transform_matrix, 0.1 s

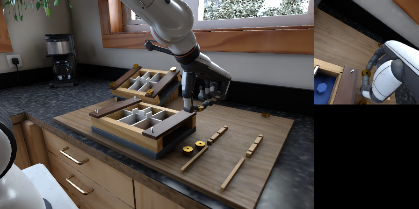R 590 -45 96, 1 0 -100, 99 -13 1, 7, tips 25 46 153, 25 87 156, 9 62 91, -14 58 81, -31 59 73. Base. Camera 76 -392 334, 65 68 -33, 72 -70 -3
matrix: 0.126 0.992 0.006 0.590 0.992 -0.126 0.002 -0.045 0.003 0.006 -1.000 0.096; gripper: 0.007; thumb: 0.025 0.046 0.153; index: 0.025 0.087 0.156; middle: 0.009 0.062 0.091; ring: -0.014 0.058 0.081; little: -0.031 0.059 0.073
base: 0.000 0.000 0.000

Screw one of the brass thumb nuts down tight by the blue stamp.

matrix: 0.237 0.972 -0.004 0.588 0.972 -0.237 -0.001 -0.029 -0.002 -0.003 -1.000 0.111; gripper: 0.000; thumb: 0.026 0.062 0.147; index: 0.028 0.071 0.148; middle: 0.009 0.064 0.089; ring: -0.014 0.060 0.079; little: -0.031 0.059 0.072
